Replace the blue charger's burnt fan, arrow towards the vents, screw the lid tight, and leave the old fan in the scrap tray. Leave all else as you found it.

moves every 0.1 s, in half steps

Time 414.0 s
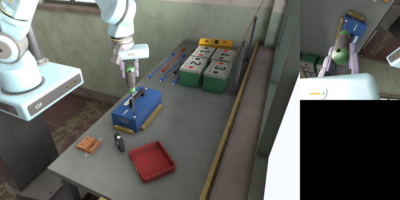C534 R479590414501600497401500490029e428492460

R506500511500586500500
R507500512500600500500
R509500511500612500500
R516500508500614503500
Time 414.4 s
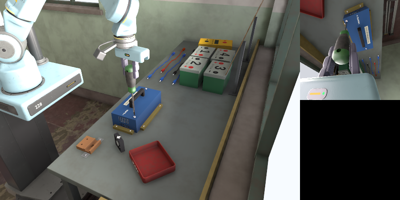C534 R481590417498600498424500566029e433498470

R518500506500616503500e538542542
R515500503500618500500e535544539
R513500497500616500500e537550535
R514500495500618500500e539556531
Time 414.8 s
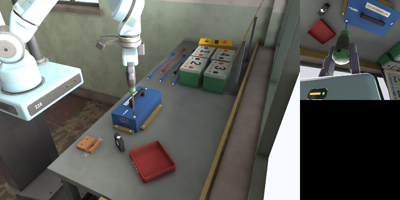C534 R484589418497600500504500600029e441508479

R514502492500618500500e538558526
R510500490500618500500
R509500485501614502500
R506500485501604502500
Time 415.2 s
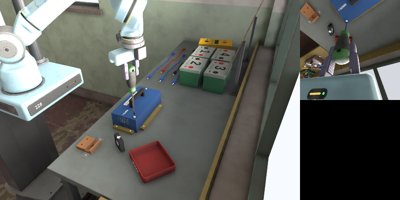C534 R487589415498600503580500560029e449521484

R503502488500590500500e523540507
R499502488500596500500e521538507
R495500486500608500500
R495500484501614502500
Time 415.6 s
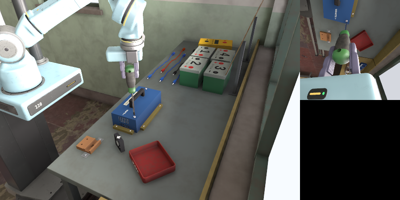C534 R487589413501600503599500489029e454531486

R493500485501616502500
R489500489500616500500
R484500492500616500500
R485502497500616500500e521574507
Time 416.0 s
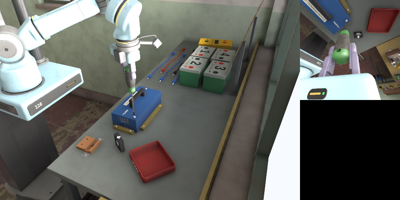C534 R484589410503600502554500416029e460544488

R483502498500618500500e519580505
R484500502500610500500
R486500505500604500500
R491500505501596502500e502524506
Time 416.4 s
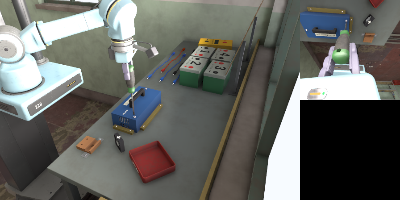C534 R481589410504600499472500404029e463560489

R493500508501594502500e495500514
R491498512500592500500e494496518
R491500512500594500500e495502516
R494500512500594500500e495502514
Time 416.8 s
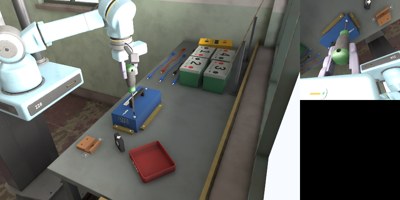C534 R479589413502600497416500446029e462560491

R500500513498586501500e496500511
R503500510498556501500e496498511
Re498496504
hold
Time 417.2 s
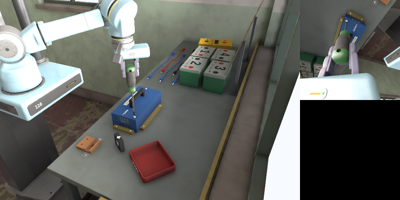C534 R480590414500600496401500485029e461560493

hold
R500510500
R500522500e500506503
R500516500e498498504
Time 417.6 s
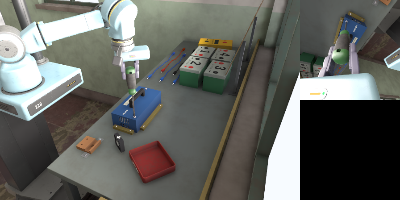C534 R480591414500600496401500485029e461561494

R500506500
hold
hold
R498506491502450499500
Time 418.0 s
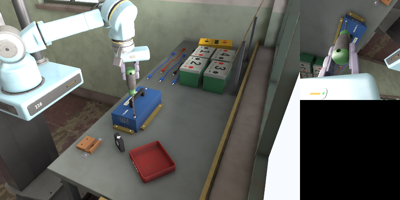C534 R479592414500600496401500485029e461560494

R501506484502400499500
R503506485500384500500
R507506487500382500500
R512506486501380502500
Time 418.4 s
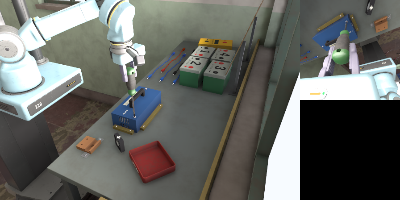C534 R480592411504600498442500418029e458546492

R516506488501378502500
R516506495498380501500
R514506499497380500500
R514506499500382500500
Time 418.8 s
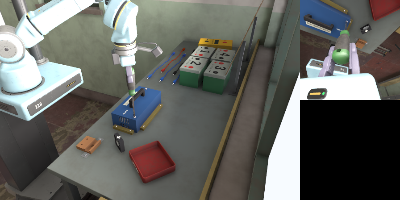C534 R483592410504600501528500404029e454530486

R514506502500378500500
R515506506500378500500
R511506511497380500500
R508506514497380500500
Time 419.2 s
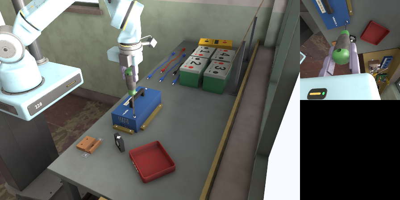C534 R486592411502600504588500452029e449517479

R505506514499378498500
R504506512500382500500
R501506514500380500500e470456468
R497506515499380498500e467456470
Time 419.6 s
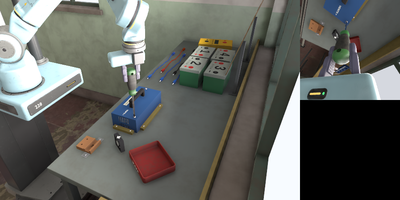C534 R487592415498600504587500549029e443508472

R491506515499380498500e467460470
R487506510500378497500e467462467
R485506507500382497500e469466466
R485506507499378498500e469466463
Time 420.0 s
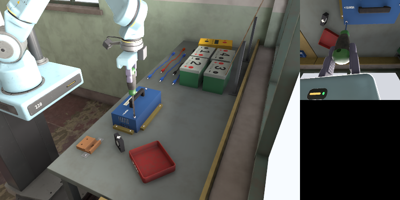C534 R485592417497600501516500599029e435499465

R487506503500382500500e471472462
R485506497502386499500e472476461
R486506495502396499500e478482472
R491506495500402500500e488490484
